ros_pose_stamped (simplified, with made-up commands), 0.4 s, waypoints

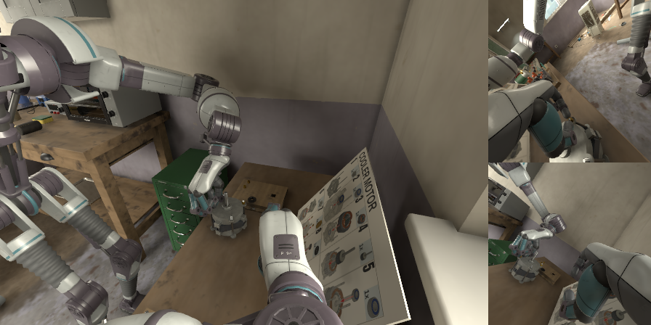R 771 -64 169, -9 56 -82, -14 81 57, 19, tips 24 31 133, 25 86 135, 8 54 93. L 559 87 77, 17 -4 -99, 27 96 1, 0, tips 25 -44 133, 27 -73 135, 9 -55 80. Base. Camera 811 -360 535, -27 82 -51, 96 28 -4
right_pose: {position: {x: 0.7708, y: -0.0635, z: 0.1693}, orientation: {x: 0.081, y: -0.951, z: -0.297, w: 0.024}}
right_gripper: {position: 0.0191}
right_thumb: {thumb_x: 0.0244, thumb_y: 0.0307, thumb_z: 0.1334}
right_index: {index_x: 0.0254, index_y: 0.0862, index_z: 0.1351}
right_middle: {middle_x: 0.0084, middle_y: 0.0542, middle_z: 0.0925}
left_pose: {position: {x: 0.5593, y: 0.0868, z: 0.0775}, orientation: {x: 0.139, y: 0.987, z: -0.008, w: 0.086}}
left_gripper: {position: 0.0000}
left_thumb: {thumb_x: 0.0247, thumb_y: -0.0441, thumb_z: 0.1327}
left_index: {index_x: 0.0270, index_y: -0.0727, index_z: 0.1350}
left_middle: {middle_x: 0.0090, middle_y: -0.0554, middle_z: 0.0804}
base: {forward: 0.0000, left: 0.0000, turn_left: 0.000}

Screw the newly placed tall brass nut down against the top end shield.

right_pose: {position: {x: 0.7711, y: -0.0636, z: 0.1688}, orientation: {x: 0.081, y: -0.951, z: -0.296, w: 0.024}}
right_thumb: {thumb_x: 0.0244, thumb_y: 0.0301, thumb_z: 0.1334}
right_index: {index_x: 0.0254, index_y: 0.0862, index_z: 0.1350}
right_middle: {middle_x: 0.0084, middle_y: 0.0548, middle_z: 0.0927}
left_pose: {position: {x: 0.5586, y: 0.0908, z: 0.0774}, orientation: {x: -0.169, y: 0.982, z: 0.018, w: 0.087}}
left_gripper: {position: 0.0029}
left_thumb: {thumb_x: 0.0248, thumb_y: -0.0429, thumb_z: 0.1327}
left_index: {index_x: 0.0260, index_y: -0.0757, index_z: 0.1350}
left_middle: {middle_x: 0.0090, middle_y: -0.0549, middle_z: 0.0830}
base: {forward: 0.0001, left: -0.0002, turn_left: 0.000}
